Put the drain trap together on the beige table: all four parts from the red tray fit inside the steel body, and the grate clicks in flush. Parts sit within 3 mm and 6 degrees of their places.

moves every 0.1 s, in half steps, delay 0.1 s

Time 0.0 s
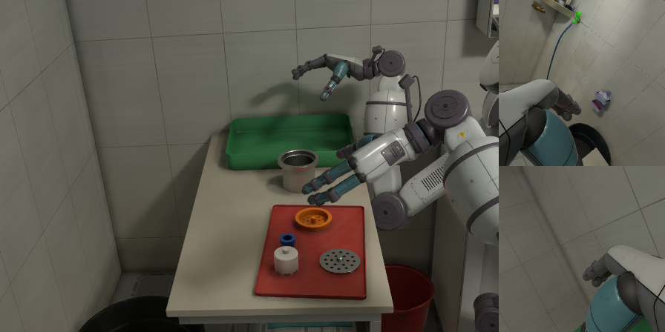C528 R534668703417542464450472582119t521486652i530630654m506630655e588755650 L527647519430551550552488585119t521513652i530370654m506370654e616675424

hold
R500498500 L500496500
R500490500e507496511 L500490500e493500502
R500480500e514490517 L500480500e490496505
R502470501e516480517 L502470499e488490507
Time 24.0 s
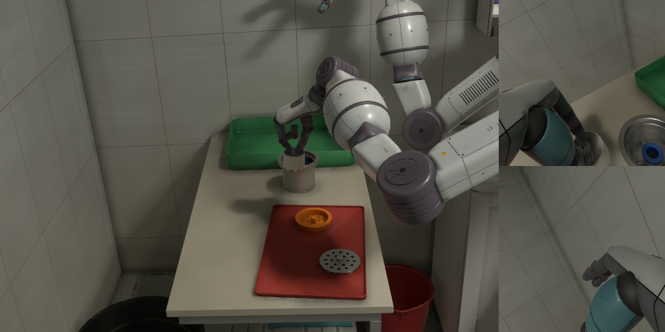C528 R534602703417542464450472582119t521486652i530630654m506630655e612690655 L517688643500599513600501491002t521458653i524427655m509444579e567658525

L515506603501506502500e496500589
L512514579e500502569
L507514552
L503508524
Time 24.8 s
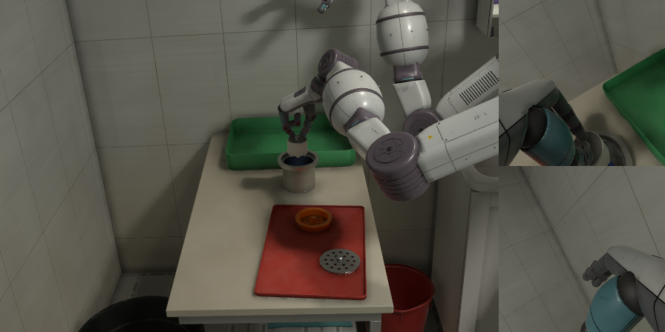C528 R534602703417542463450472582119t521486652i530630654m506630655e612690655 L520691664499599513599502488002t521458653i524427655m509444579e567658541

L498518501499500496500
L498536501500500494500
L498552499500500494500
L498560499
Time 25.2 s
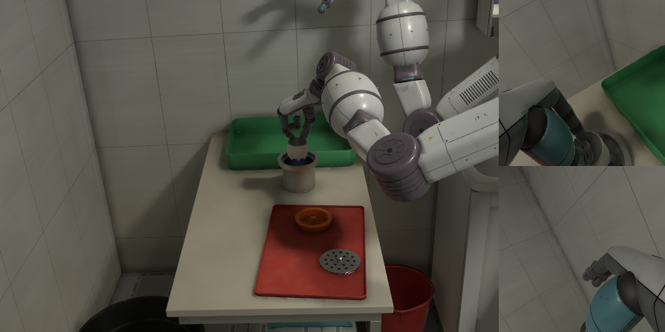C528 R534602703417542463450472582119t521486652i530630654m506630655e612690655 L519697664503599513599499488002t521458653i524427655m509444579e568661541

L498560499501500498500e511520497
L500560500
L501556498500500500500
L502554499
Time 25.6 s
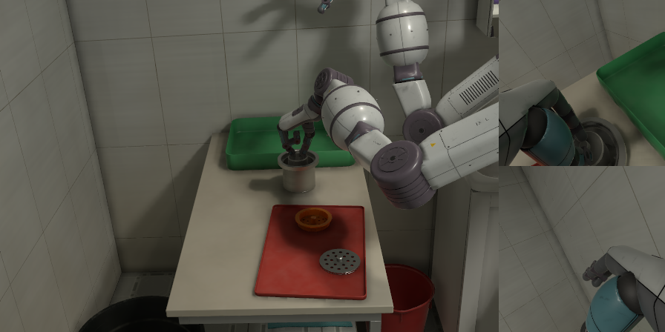C528 R534602703417542464450472582119t521486652i530630654m506630655e612690655 L519710664504599512599497488002t521458653i524427655m509444579e571666541

L502536501
L500526500
L500518500
L500516500
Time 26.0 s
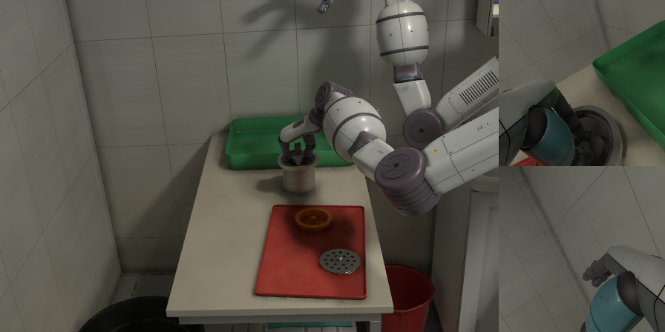C528 R534602703417542463450472582119t521486652i530630654m506630655e612690655 L519716664504599512599498488002t521458653i524427655m509444579e573669541

L500510500t503493498i501506498m500500499
hold
hold
hold
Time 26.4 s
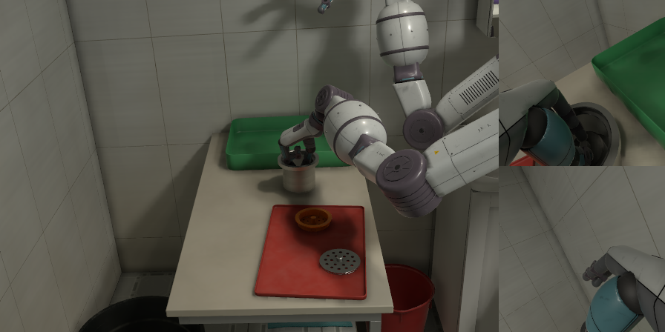C528 R534602703417542463450472582119t521486652i530630654m506630655e612690655 L519717664504599513599498488002t522458653i524427655m509444578e573669541

Lt500496499i500503499
Lt499500500i500501500
Lt500501500i500499500
Lt500501500
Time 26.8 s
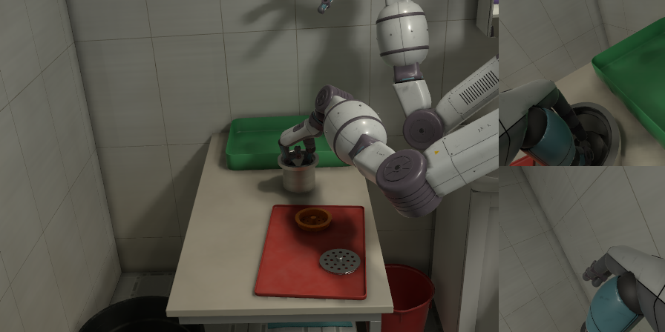C528 R534602703417542463450472582119t521486652i530630654m506630655e612690655 L519717664504599513599498488004t522459653i524426655m509444578e573669541

Lt500501500i500499500
Lt500501500i500499500
Lt501502500i500498500
hold
Lt500501500m500502503
Lm500501505
Lm500501510
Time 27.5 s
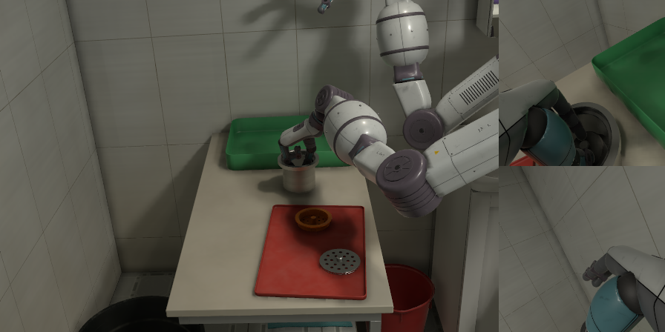C528 R534602703417542463450472582119t521486652i530630654m506630655e612690655 L519717664504599513599498488007t522461653i524423655m509445580e573669541

Li499499500m500499507
Lm500500504
Lt499500500m500500504
L498500499m500500504
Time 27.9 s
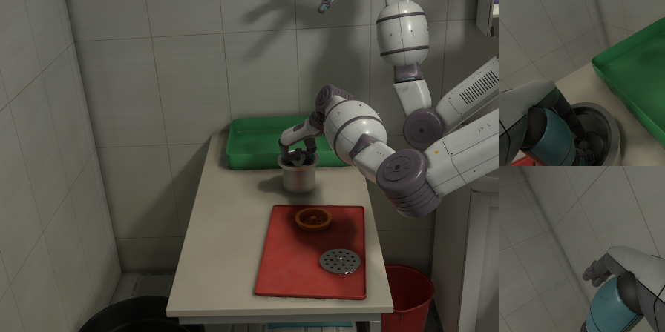C528 R534602703417542463450472582119t521486652i530630654m506630655e612690655 L519717664503599513599498488007t521462653i523422655m509447589e573669541

Lm500500505
Lm499499506
L498494499
L498482499m499498505e490488497
L496464499m500498502e486480498
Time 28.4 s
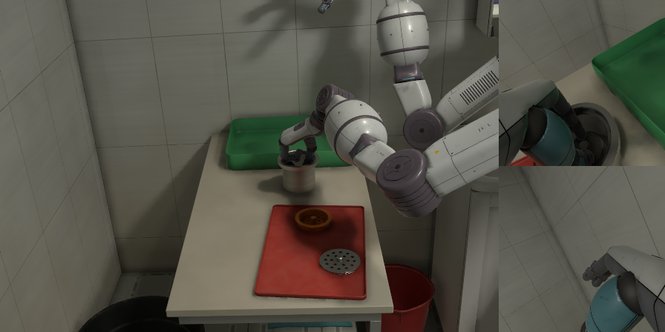C528 R534602703417542463450472582119t521486652i530630654m506630655e612690655 L519715664503599513599498488007t521462653i523422655m508446595e572668541

L498448499m500499499e486476498
L504446487500498500500m500500498
L511456462502494501500m500501498
L515474436506486502500
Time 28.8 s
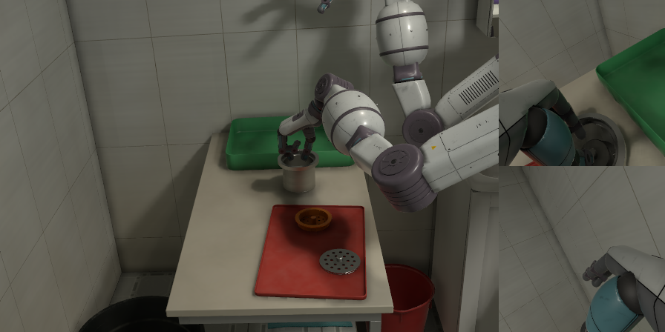C528 R534602703417542463450472582119t521486652i530630654m506630655e612690655 L520706662503599513599498489008t521462653i523422655m508445594e570665538

L516484419511476503500e512522424
L519494416515470505500e521528423
L519500416515466505500e527532425
L520504418515466505500e531534432
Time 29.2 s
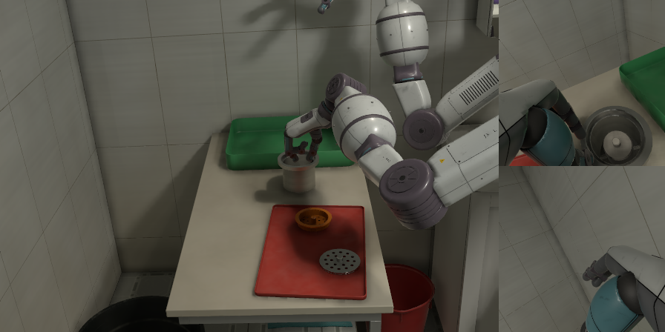C528 R534602702417542463450472582119t521486652i530630654m506630655e612690655 L523703646497598522600502506007t521462653i523422655m508446593e574671522

L520506420515466505500e534534435
L520508420515466505500e535534438
L520508420515466507500e537532440
L520512418515464507500e540532443
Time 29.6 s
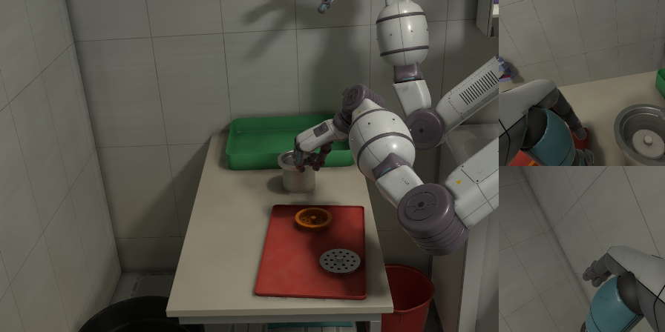C528 R534602703417542463450473582119t521486652i530630654m506630655e612690655 L527704628485594532594504533007t521462653i523422655m508446593e582678508

L520512420515464507500e543530446
L519516422515466505500e545530449
L521524425515466505500e548532452
L520536427513466504500e551532455
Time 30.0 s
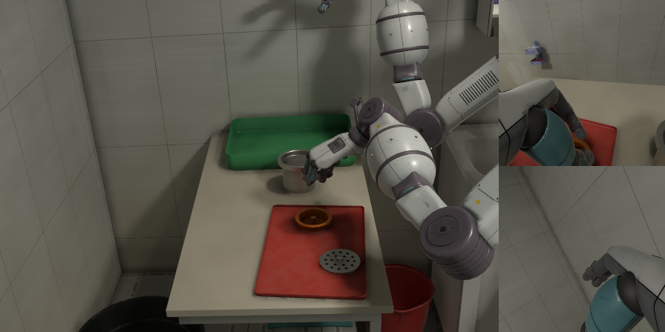C528 R534602703417542463450472582119t521486652i530630654m506630655e612691655 L530706614474589537585502552007t521462653i523422655m508446593e591684497

L516548432513468506500e552530457
L514554448509476505500e546526466
L509556469506486502500e534522479
L503536489
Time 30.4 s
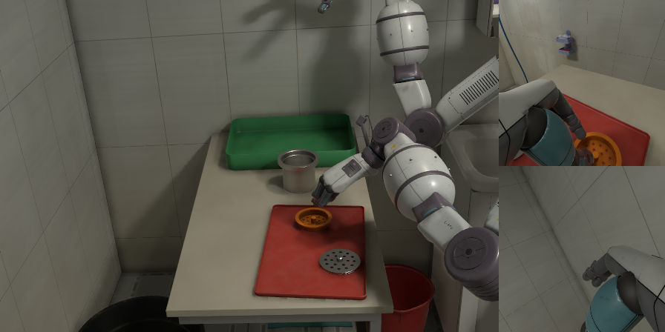C528 R534602703417542463450472582119t521486652i530630654m506630655e612690655 L533716601464585539573499568007t521462653i523422655m508446593e600689489

hold
L500504500
hold
hold
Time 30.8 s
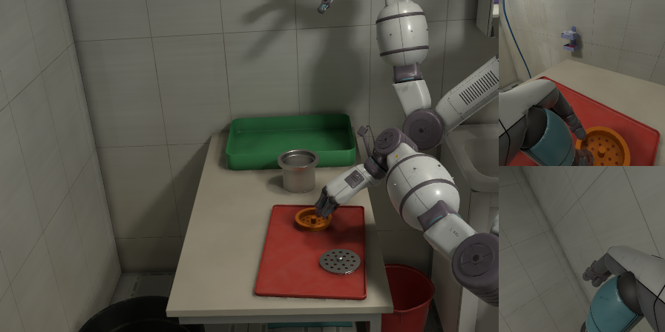C528 R534602703417542463450472582119t521486652i530630654m506630655e612690655 L533719601464585539573499569007t521462653i523422655m508446593e601690489

L486514512
L472528525
L470538529
L476538524
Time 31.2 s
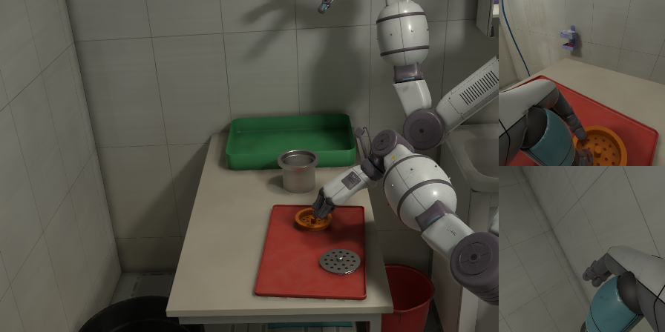C528 R534602703417542464450472582119t521486652i530630654m506630655e612690655 L529723605464585539573499569007t521462653i523422655m508446593e600691493

L484530518e495504517
L491520510
L495508503
hold
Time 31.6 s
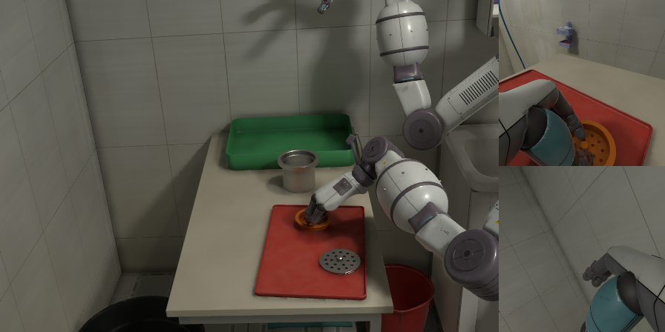C528 R534602703417542464450472582119t521486652i530630654m506630655e612690655 L526728607464585539573499569007t521462653i523422655m508446593e600692496

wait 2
Lt500498500i500502500
Lt500495500i500505500
Li501505500
Lt500495500i501505500
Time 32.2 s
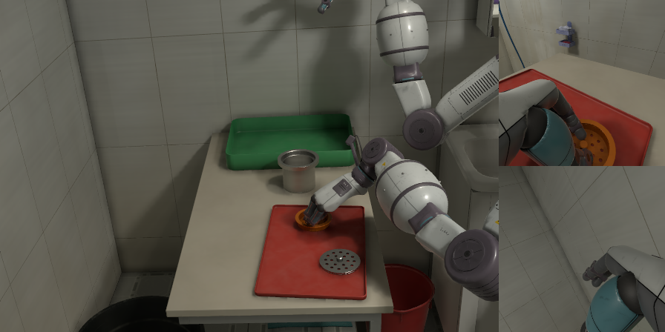C528 R534602703417542463450472582119t521486652i530630654m506630655e612690655 L526728607464585539573499569003t521459653i524425655m508446593e600692496

Lt500500499i500501500
Lt500496499i500504499m500500499
Lt501492497i501508497m500500496
Lt501489497i502510496
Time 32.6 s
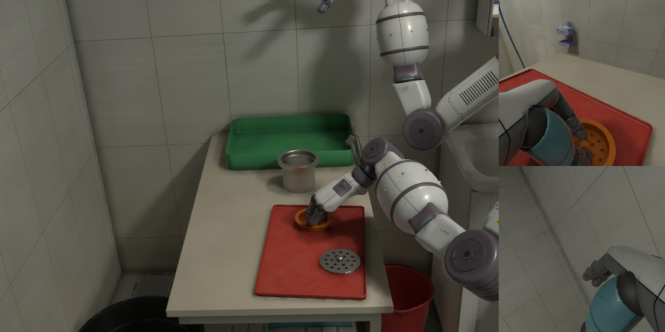C528 R534602703417542463450472582119t521486652i530630654m506630655e612690655 L526728607464585539573499569001t521458653i524427655m508446593e600692496

Lm500500496
Li501510497m500500496
hold
Lm501500496
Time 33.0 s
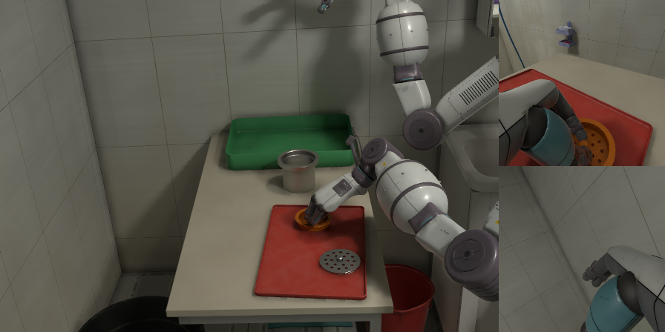C528 R534602703417542463450472582119t521486652i530630654m506630655e612690655 L526728607464585539573499569000t521457653i524427655m508446587e600692496

Lm501500496
L500498500
L500488500m500500496
L500474500
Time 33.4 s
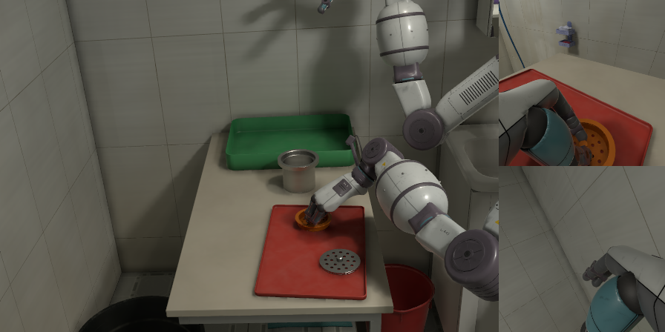C528 R534602703417542463450472582119t521486652i530630654m506630655e612690655 L526728607464585539573499569000t521457653i524428655m509445583e600692496

L499450504t502490497m500500497
L499430510500502500500m500499498e474480509
L496410528499506502500e462474522
L494406548498508499500e456472541
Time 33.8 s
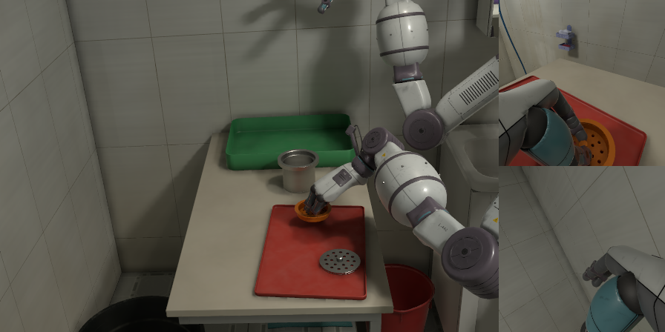C528 R534602703417542464450472582119t521486652i530630654m506630655e612690655 L526714610464584540574500567000t521456653i524427655m509445579e595689498

L491418572498508499500e453478565
L489434593500510500500e454482582
L489460605500510500500e462488593
L488472611500510500500e467488597
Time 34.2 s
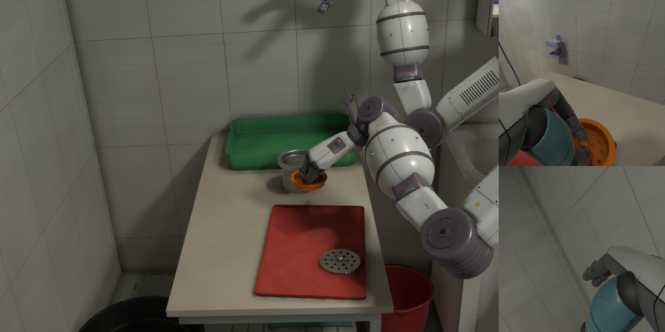C528 R534602703417542464450473582119t521486652i530630654m506630655e612691655 L525701624467585541578500563000t521456653i524427655m509444579e586685514

L487484613499510502500e475488599
L489494612499510502500e481490597
L489502612500508500500e486490594
L490506603502508501500e493488588
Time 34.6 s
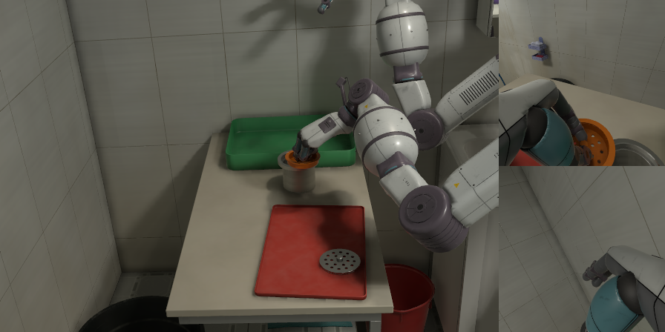C528 R534602703417542464450472582119t521486652i530630654m506630655e612690655 L522698651470585543582500557000t521456653i524427655m509444579e582682534

L491514579e499494566
L493516552e503498545
L497514524
hold
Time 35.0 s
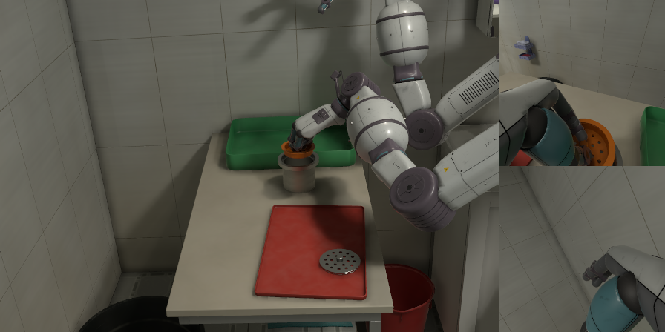C528 R534602703417542464450473582119t521486652i530630654m506630655e612690655 L520701663471585544583500556000t521456653i524427655m509444579e582681545

hold
hold
L501522498503500497500
L501542498506500495500
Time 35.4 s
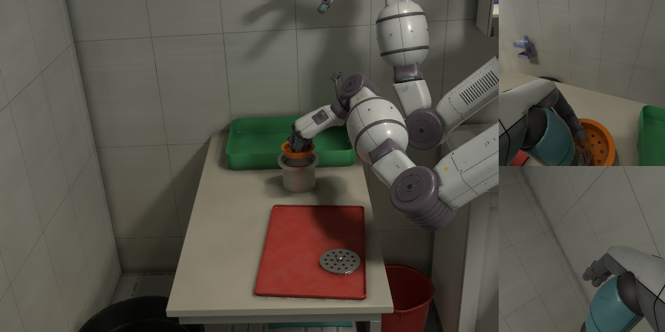C528 R534602703417542464450472582119t521486652i530630654m506630655e612690655 L520702663471585545583499555000t521456653i524427655m509444579e583682544

L499550498t503491498m500500499
L498538499e508512494
L500530500e504506495
L500524500
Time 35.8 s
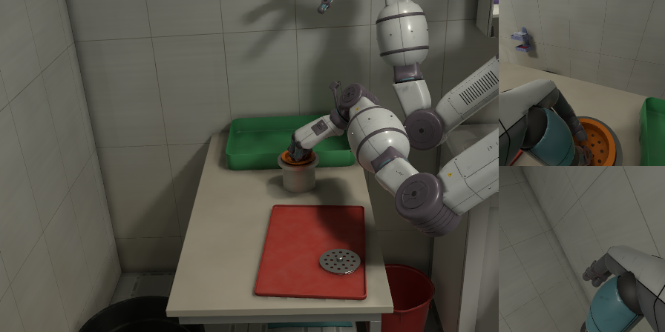C528 R534602703417542463450472582119t521486652i530630654m506630655e612690655 L520710663472584546583497555000t522457653i524427655m509444578e585685543

L500512500
hold
hold
hold
